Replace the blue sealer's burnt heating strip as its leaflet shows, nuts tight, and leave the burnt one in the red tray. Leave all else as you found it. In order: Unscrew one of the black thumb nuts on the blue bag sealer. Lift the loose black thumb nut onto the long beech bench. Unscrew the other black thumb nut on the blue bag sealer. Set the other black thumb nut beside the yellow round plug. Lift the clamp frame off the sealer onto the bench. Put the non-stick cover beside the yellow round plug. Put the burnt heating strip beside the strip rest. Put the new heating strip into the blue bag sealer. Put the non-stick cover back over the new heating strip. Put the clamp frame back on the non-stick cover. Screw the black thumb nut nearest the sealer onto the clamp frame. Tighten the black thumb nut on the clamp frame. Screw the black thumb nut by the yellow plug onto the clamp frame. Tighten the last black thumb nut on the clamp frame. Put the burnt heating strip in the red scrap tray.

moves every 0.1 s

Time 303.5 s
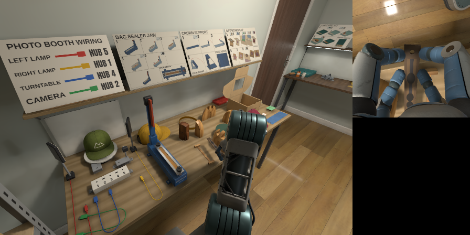C533 R570669396501600500409501542035t500474657i530500657m500528657r471500657e550570338 E448533

R467463477499511501500
R464465477499511501500
R463465476499511501500
R463466476499510501500
R463467476499510501500
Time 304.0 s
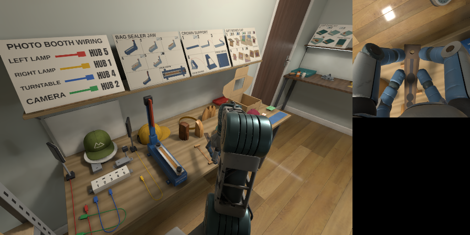C533 R552651384500600500419500559035t500474657i530500657m500528657r471500657e539560320 E448533

R462467476499510501500
R463467475499510500500
R463467475499510500500e493499465
R463468475499510501500e497501468
R464469475499510501500
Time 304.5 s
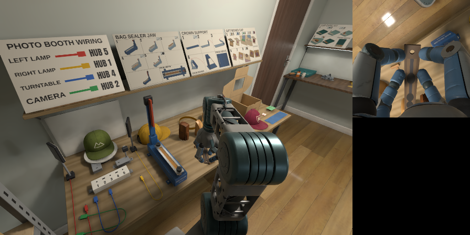C533 R532633370501600500432500573035t500474657i530500657m500528657r471500657e534558300 E448533

R466471477499509501500
R469473480499508501500
R478480485499505501500
R489491493499502500500
hold
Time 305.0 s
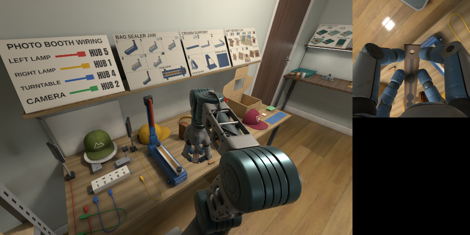C533 R521624363501600500440501580035t500474657i530500657m500528657r471500657e534560292 E448533

hold
hold
E498500
E483504
E454511
